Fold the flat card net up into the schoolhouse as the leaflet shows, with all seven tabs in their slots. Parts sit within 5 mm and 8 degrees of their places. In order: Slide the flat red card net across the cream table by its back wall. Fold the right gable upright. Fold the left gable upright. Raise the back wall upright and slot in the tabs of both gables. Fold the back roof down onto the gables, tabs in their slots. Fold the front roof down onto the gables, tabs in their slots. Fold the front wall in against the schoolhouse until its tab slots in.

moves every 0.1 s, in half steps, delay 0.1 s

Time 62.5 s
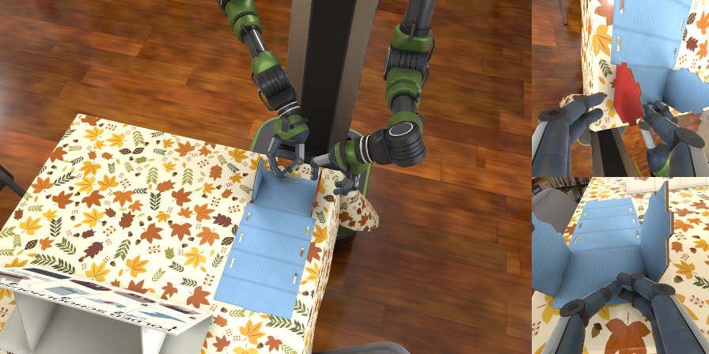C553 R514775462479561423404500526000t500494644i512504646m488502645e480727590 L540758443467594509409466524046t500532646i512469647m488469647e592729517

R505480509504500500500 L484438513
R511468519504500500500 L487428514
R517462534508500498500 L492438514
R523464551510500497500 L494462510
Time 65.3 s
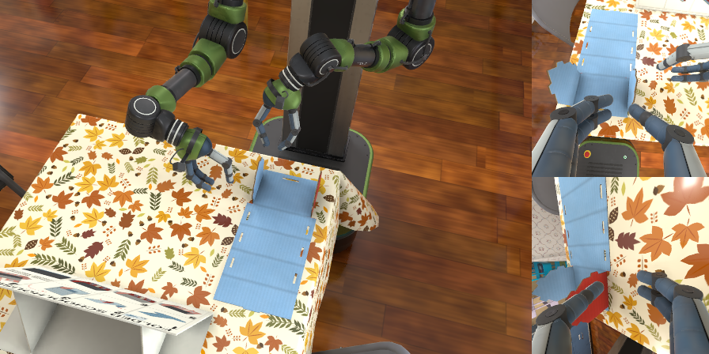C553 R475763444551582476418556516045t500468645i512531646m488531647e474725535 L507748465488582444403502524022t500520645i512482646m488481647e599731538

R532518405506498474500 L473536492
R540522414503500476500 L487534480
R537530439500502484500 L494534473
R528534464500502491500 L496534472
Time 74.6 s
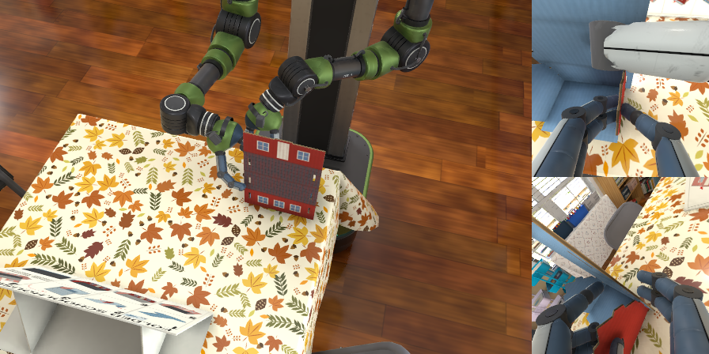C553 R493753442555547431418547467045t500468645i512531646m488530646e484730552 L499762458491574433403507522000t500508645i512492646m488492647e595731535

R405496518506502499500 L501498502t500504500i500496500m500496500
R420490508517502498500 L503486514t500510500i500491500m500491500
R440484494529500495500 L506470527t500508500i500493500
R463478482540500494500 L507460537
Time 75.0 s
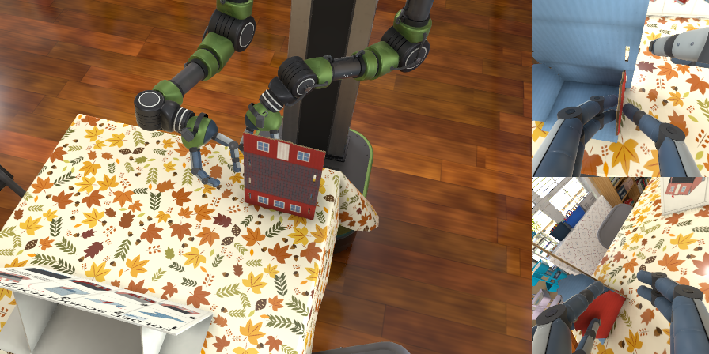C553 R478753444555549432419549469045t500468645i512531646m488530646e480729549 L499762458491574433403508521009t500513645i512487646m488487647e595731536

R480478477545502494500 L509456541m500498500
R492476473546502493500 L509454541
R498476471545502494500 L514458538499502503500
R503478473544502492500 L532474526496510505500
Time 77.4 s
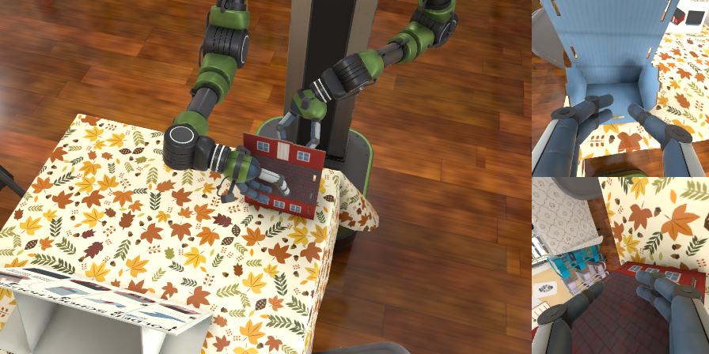C553 R508747427569573498432565533038t500472645i512527646m488527646e478719518 L520756465467563430410500543019t500519645i512482646m488482647e617727556

Rt500506498i500496499m500496499 L491548484467512518500
Rt500502500i500498500m500498500 L492550482465512519500
Rt500505498i500496499m500497499 L494552481465512519500
Rt500513496i500490497m500491498 L495552482467510518500
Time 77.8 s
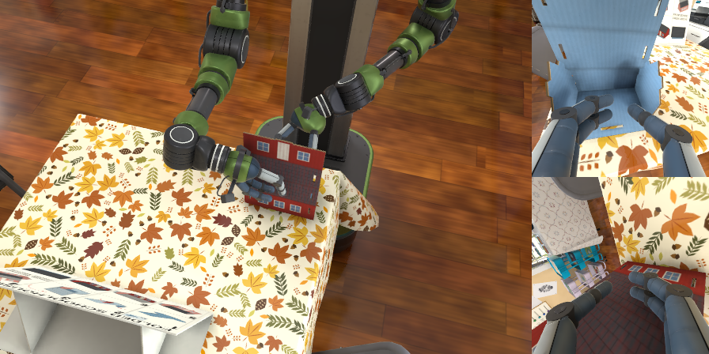C553 R508747427569573498432565533022t500480645i512520646m488520646e478719518 L518763462456546423413499550019t500519645i512482646m488482647e617726558

Rt500501500i500499500m500500501 L496554484472508515500
Rt500505499i500495499m500495499 L498548488479504512500
Rt500493503i500504502m500503502 L500542491486502508500
R502498508m500502501 L500534496
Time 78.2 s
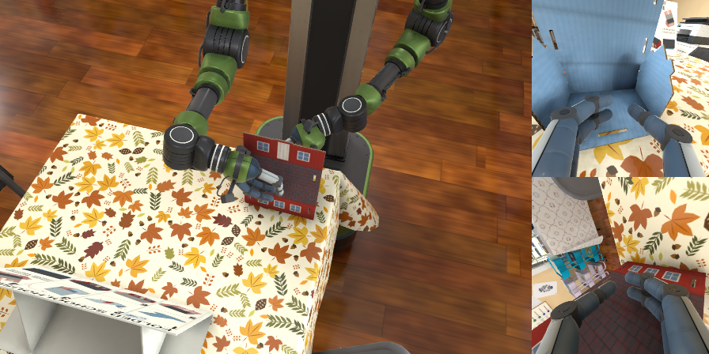C553 R508747427569573498432565533011t500487643i512514645m488515645e478719518 L517772459449530419415499553019t500519645i512482646m488482647e614727557

R504498523500504500500 L499528498
R506496536 L501522502
R509496545500504500500
R511494544
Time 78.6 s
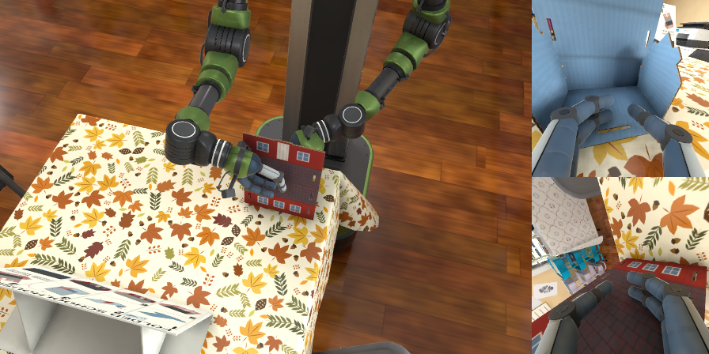C553 R509747430568573496432565534019t500482645i512518646m488518646e479720521 L517775458448527419415500553019t500519645i512482646m488483646e613728555

R512498543 L502514504m500499500
R513500541
R512502539
R510504531 Lm500498501
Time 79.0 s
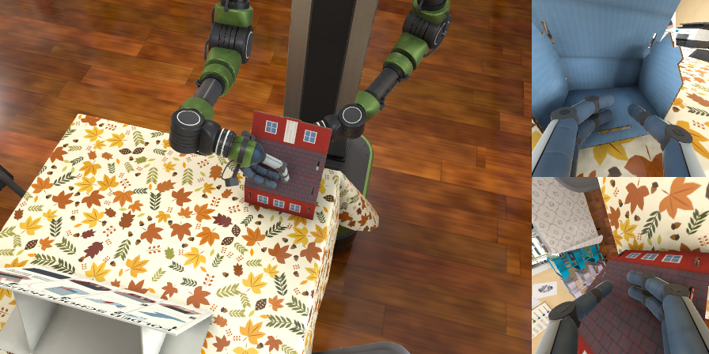C553 R511746437568573496432565534019t500481645i512518646m488518646e481724528 L517775458449526418415501553019t500519645i512482646m488483645e612728555

Lm500498502
hold
Rm500502501 Lm500498502
hold
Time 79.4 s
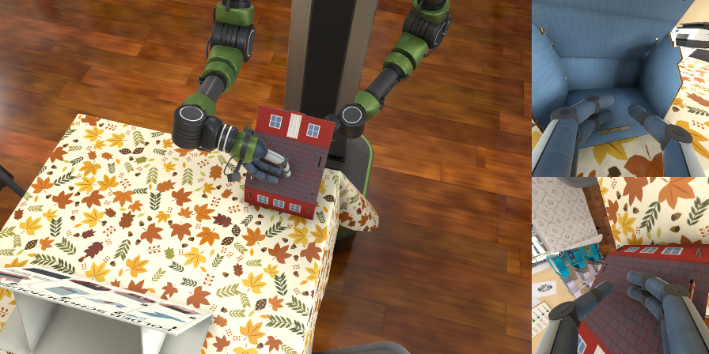C553 R511747440568573496432565534019t500481645i512518646m488517646e482725532 L517775458449526418415501553019t500519645i512482646m488483646e612728555

Lm500497502
R502500504m500503501
R504502507
R504504511
R505506513m500503501 Lm500496502
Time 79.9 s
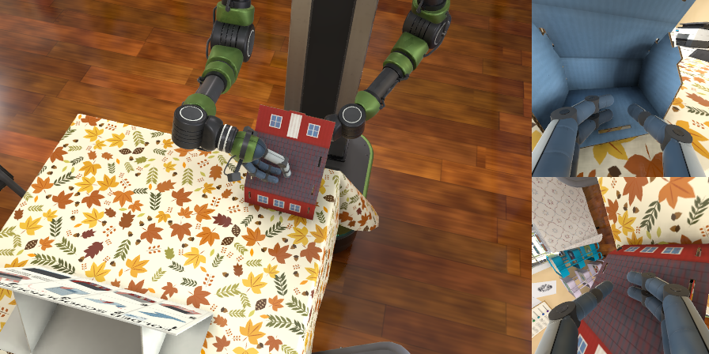C553 R511747440568573496432565534019t500481645i512518646m488517646e482725532 L517775458449526418415501553019t500519645i512482646m488483646e612728555

R504506511
R503504510m500504501
R502504508
hold
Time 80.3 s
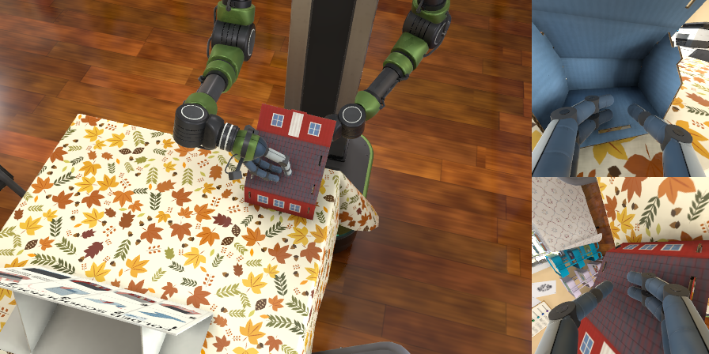C553 R512747442568573496432565534019t500481645i512518646m488517646e482726533 L517775458449526418415501553019t500519645i512482646m488483646e612728555

Lm500495502
Rm500505502
Rm500506502
hold
Rm500507502
R506494506503500501500 Lm500494502
R508480510506500503500
R512464518510498506500m500507502
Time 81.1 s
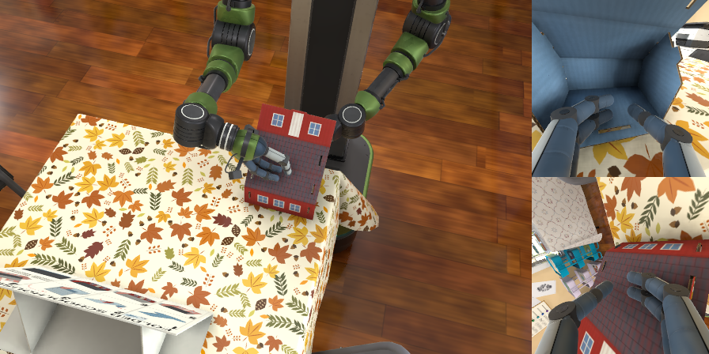C553 R512747442568573496432565534019t500481645i512518646m488516646e482726534 L517775458449526418415501553019t500519645i512482646m488483646e613728555

R518452529512496509500m500506502
R523444538516496512500m500502501
R526444543517496514500
R526442543517496514500m500498499
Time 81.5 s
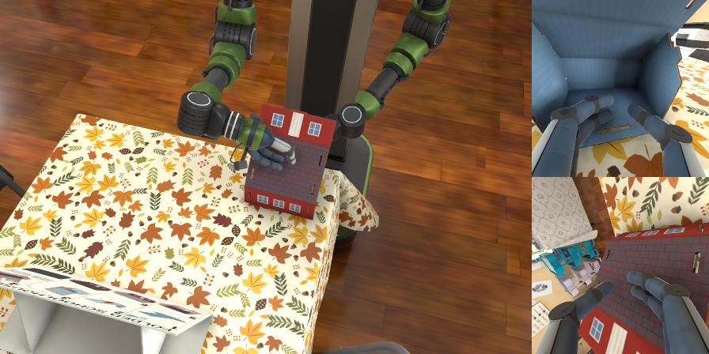C553 R514741446565576502429560537021t500481645i512518646m488522648e483726534 L517775458449526418416501553019t500519645i512482646m488482646e612728555

R526444543517496514500m500496499
R525452541516496512500m500496499 Lm500494502
R521472539514496508500
R518492536511498503500
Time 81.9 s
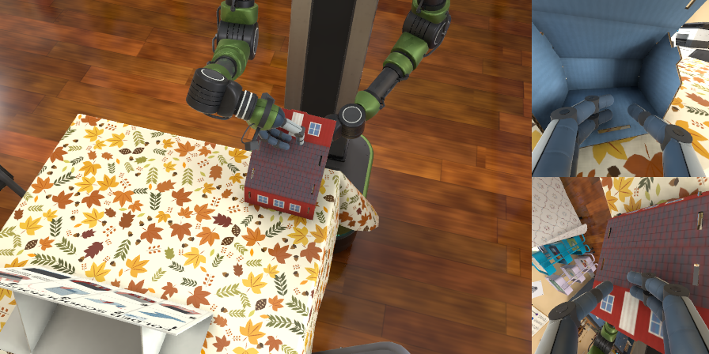C553 R519732454558581510423550541020t500481645i512518646m488520647e485726534 L517775458448526418416501554019t500519645i512482646m488482646e612728555

R511512533509498500500
R508522527506500499500
R508530523506500499500
R506534519m500501500 Lm500493503
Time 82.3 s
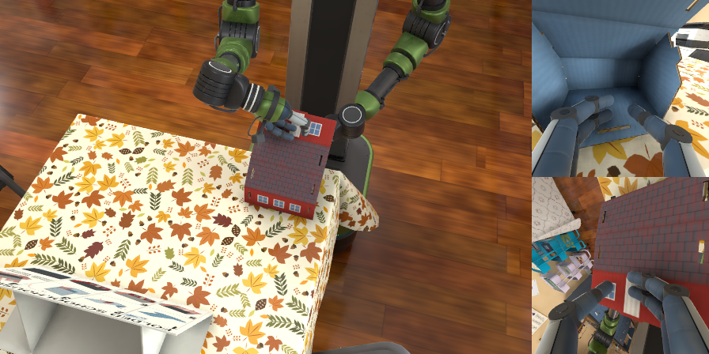C553 R521732459557581515422547542019t500481645i512518646m488517647e486727537 L517775458448526418416501554019t500519645i512482646m488482646e612728555

R506536515502500499500
R504538511498500501500
R502538508
R503532505496500502500m500503501
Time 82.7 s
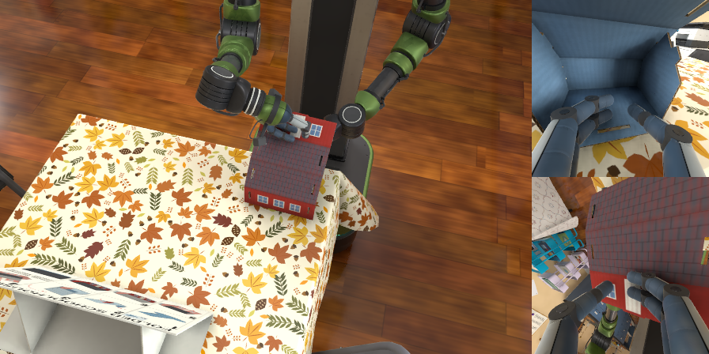C553 R522737462557580516423546543018t500481645i512517646m488516646e486728541 L517775459448526418416501554019t500519645i512482646m488482647e612728555

R501522502m500503501 Lm500493502
Ri500504501
Ri500504502m500501500
Ri500505502
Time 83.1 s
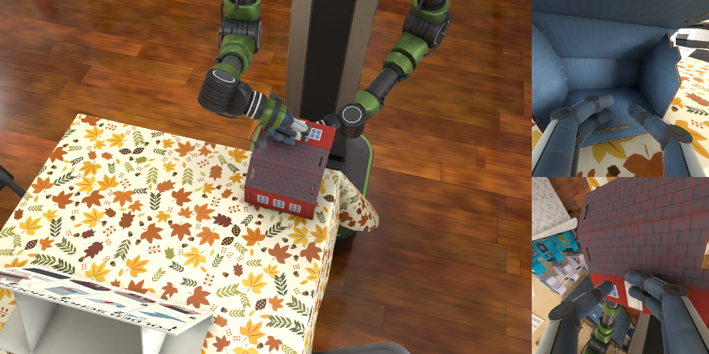C553 R522741463556581515422546543018t500481645i512515645m488518647e487729543 L517775459448526418416501554019t500519645i512482646m488482647e612728555

Ri500506502m500499500
Ri500506502m500499500
Ri500507502 L504512503
Ri500507503 L508502510
Ri500508503 L513492520504502500500
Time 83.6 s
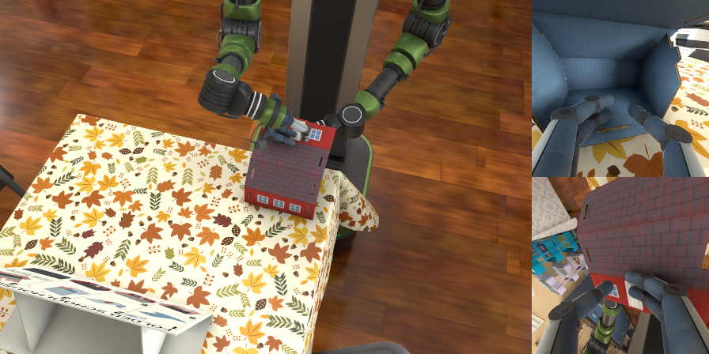C553 R522741463556581515422546543018t500481645i512515646m488518647e487729543 L517775459448526418416501554019t500519645i512482646m488482647e612728555

L529488544
Ri500508502 L548486563
L569486560504494498500m500501499
Ri500508502 L588490543507484496500m500505498
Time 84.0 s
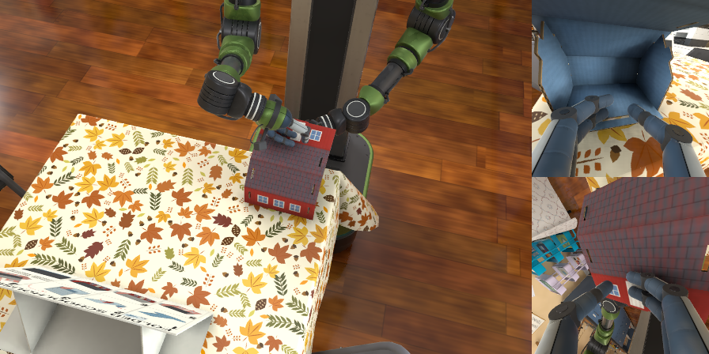C553 R522741462556581515422546543019t500481645i512517647m488518647e487729543 L521774464448528419416500554022t500519645i512482646m488476649e617726560

L599492510511472492500m500506498
R498502501497500499500 L605494483517466489500
R499506503490502503500 L607494466518460488500
R501512506482504505500 L607494457521460488500
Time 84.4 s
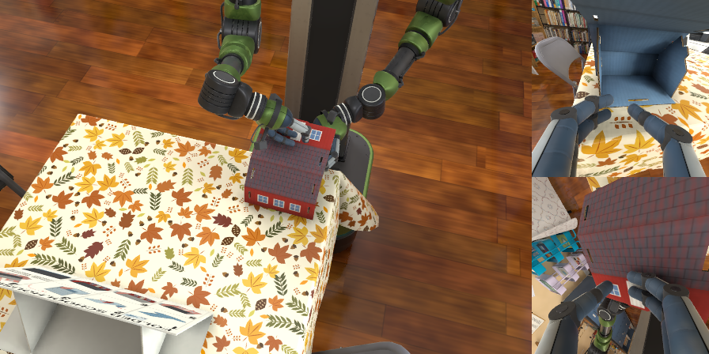C553 R522741462556581515422546542019t500481645i512518647m488518647e487729543 L536773468459535416410500544020t500519645i512482646m488481647e622720571

R502516508477506508500 L601492451523462487500
R502520508474506507500 L588486445527468487500
R502520508473506508500 L560480439534480491500
R501520506475506509500 L530474434539490492500
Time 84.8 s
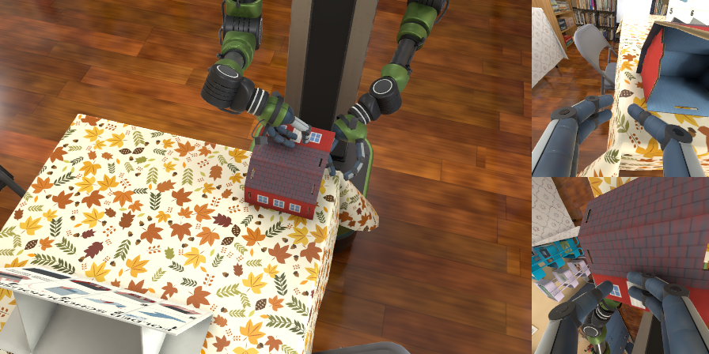C553 R522743463554584504422548539019t500481645i512518647m488518647e488730549 L553772460480548415403502524020t500519645i512482646m488482647e615719579

R501520506475506509500 L504470429545500494500
R500520504477506508500 L489468431545506496500
R502516504482504505500 L483468432546510497500
L479466432546512497500
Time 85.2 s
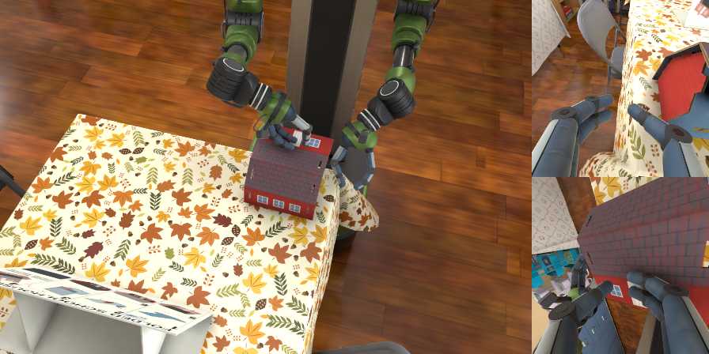C553 R523746464550586490420550535019t500481645i512518647m488518647e489731557 L556768449483567428403500523020t500519645i512482646m488482647e605725568

Ri500507502 L478466430546512497500
L476466431546514497500
L476470436547514499500
L473472439546514500500
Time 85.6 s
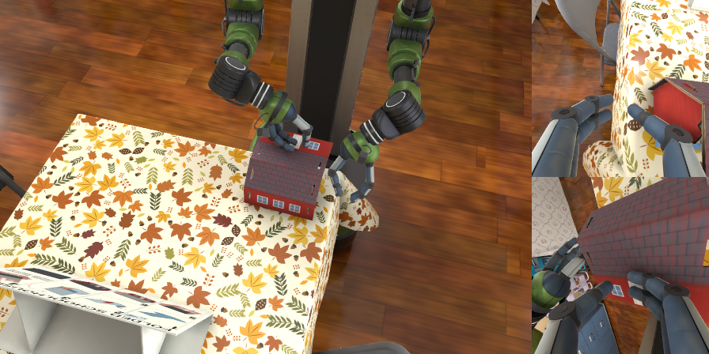C553 R523747464548586486420550533020t500481645i512519647m488518647e489731560 L552763437480584449404494529020t500519645i512482646m488482647e598731544

L470478446545514503500
L468484449545514503500
L464490456544514505500
L462494459545516507500
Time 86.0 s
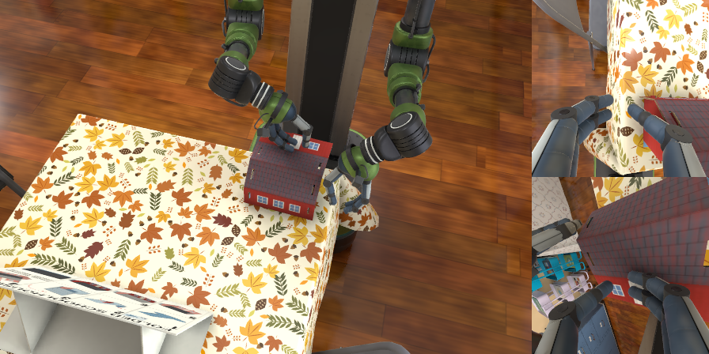C553 R523747464548586486420550533020t500481645i512519647m488518647e489731560 L548760428476594475407485533020t500519645i512482646m488482647e593730519

Ri500505501 L460498465543516508500
L459502468543516508500
L457504471544514510500
L457506471544514510500
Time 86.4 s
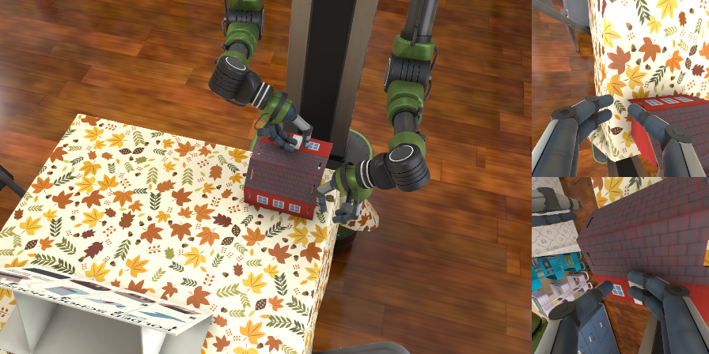C553 R523747464548586486420550533020t500481645i512519647m488518647e489731560 L541760422471596502411472536020t500519645i512482646m488482647e589723499

L455508472542514511500
Ri500504501 L451508477542514509500
L440510490536512508500
L428510503529510507500
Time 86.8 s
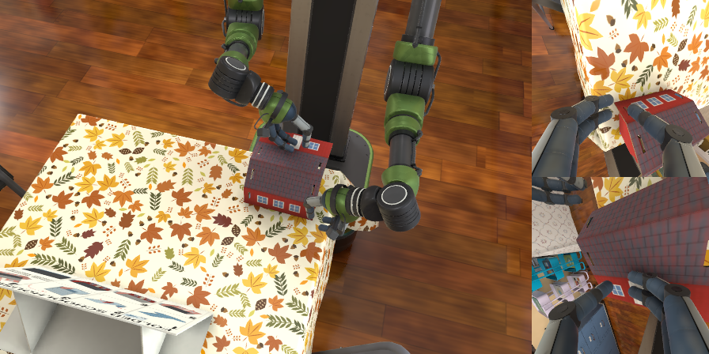C553 R523747464548586486420550533020t500481645i512519647m488518647e489731560 L533761418467590528416458535020t500519645i512482646m488482647e584712480

L422512520
L424510528508502502500
L447508524
Ri500503502 L472504515
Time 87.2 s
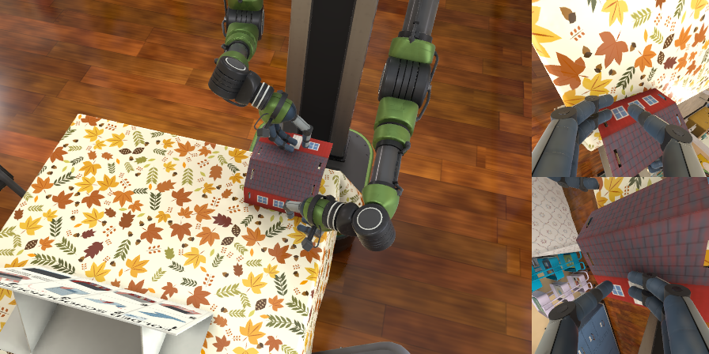C553 R523747464548586486420550533020t500481645i512519646m488518647e489731560 L521763420466584541419451532020t500519645i512482646m488482647e578703472

hold
hold
hold
L480502518
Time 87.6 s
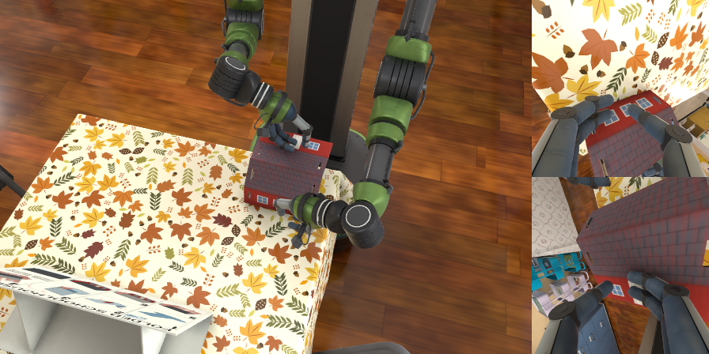C553 R523747464548586486420550533020t500481645i512518647m488518647e489731560 L517764421466584542419451532020t500519645i512482646m488482647e576703472

L462506535
Ri500503501 L451508548
R498502501498502501500 L455508550
R499510503491504505500 L468506545
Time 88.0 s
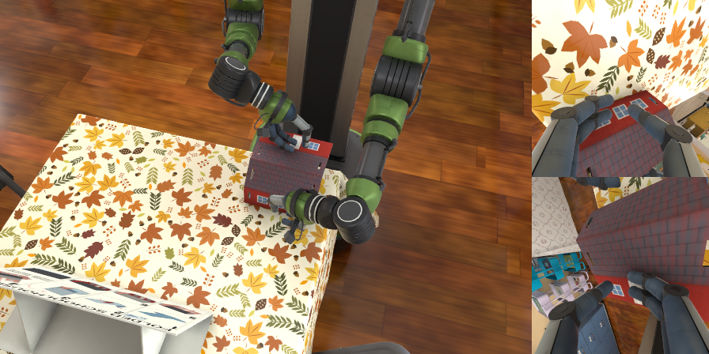C553 R523747464548586486420550533020t500481645i512518647m488518647e489731560 L512765425466584542419451532020t500519645i512482646m488482647e574706476

R501520502483508507500 L483502539
R501526502476510511500i500504501 L493500524
R502530499474512512500
R501530497473512513500i500505501
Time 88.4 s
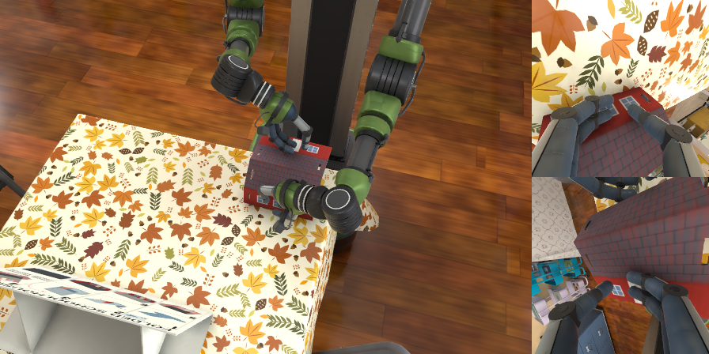C553 R522750464545587478419550532019t500481645i512517647m488518647e489731565 L508766432466584541419451532020t500519645i512482646m488482647e574710482

R501528493473512513500
R499526489478512510500
R498520488485512506500i500506501
R495516487
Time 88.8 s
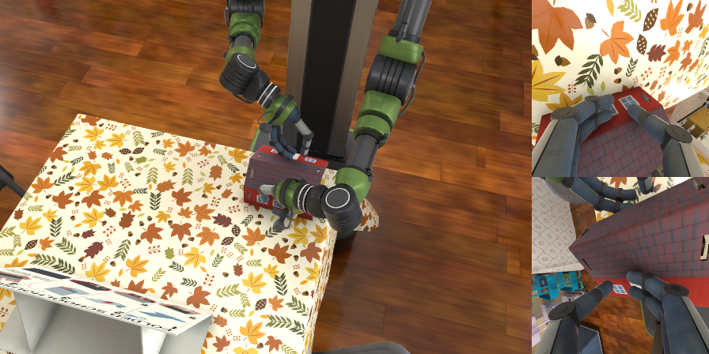C553 R523754462537585463418549530019t500481645i512517646m488518647e490731573 L508766432466584541419451532020t500519645i512482646m488482647e574710482

R495514487496506502500
R497510490
hold
Ri500507504
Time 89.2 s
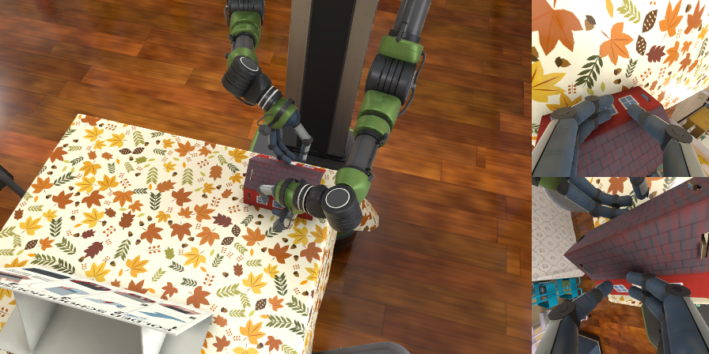C553 R522756461534585459419549532019t500481645i512516645m488518647e489730575 L508765431466584541419451532020t500519645i512482646m488481647e574710481

Lm500502500
Ri500509505
hold
R501500497i500511505
R503498501
R503496505i500512504 Lm500503499
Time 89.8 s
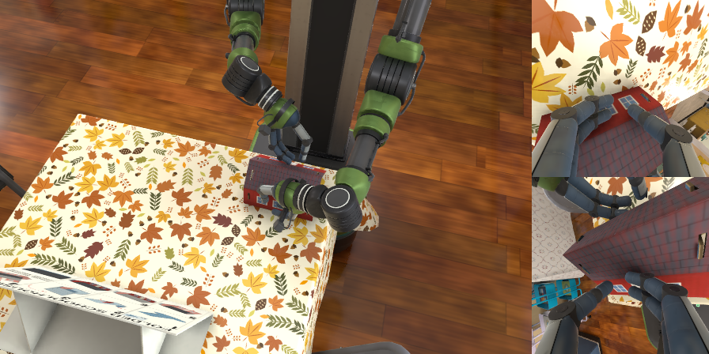C553 R522756461534585459419548533018t500481645i512515646m488518647e489730575 L508765431466585541419451533020t500519645i512482646m488481647e574710481

R504494507
R506498515i500511503 L501490502
R508506523i500510503 L497468490
R509516529i500508502 L496444489
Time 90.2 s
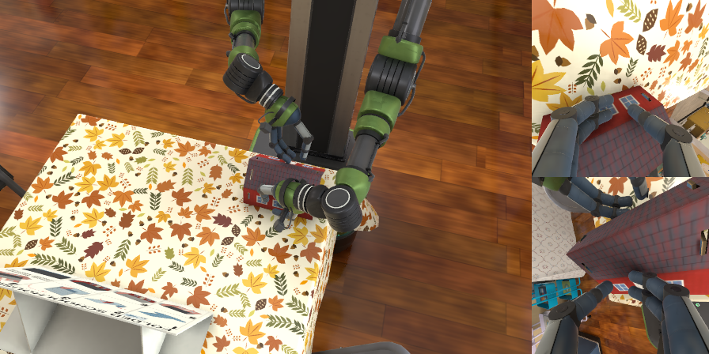C553 R522756462534585459419548533021t500481645i512522648m488518647e489730576 L508765432466584542419451532019t500519645i512482646m488483646e574710482

R510522531i500504501 L500426496m500499500
R510524531i500499499 L504420511499498503500
R510526531i500494498 L513422527497494506500
R510526531i500493497 L520434541494488515500
